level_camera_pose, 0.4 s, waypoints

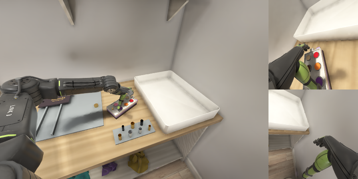R 418 303 126, 0 100 0, 39 0 92, 96, tips 15 -12 123, 21 106 124, 4 106 125, -13 107 122, -28 104 102. L -55 485 502, -1 100 0, -47 -1 -88, 96, tips 15 35 108, 21 -128 109, 4 -128 110, -13 -128 107, -30 -121 88. Base. Camera 545, 0 61 79, 100 0 0
R604576281500600500539500592096t500500500i500500500m500500500r500500500l500500500 L486621376499600500453499412096t500500500i500500500m500500500r500500500l500500500 B500500500

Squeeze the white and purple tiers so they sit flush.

L487621377499600500478500402096t500486510i501515512m500515511r500516511l501511510
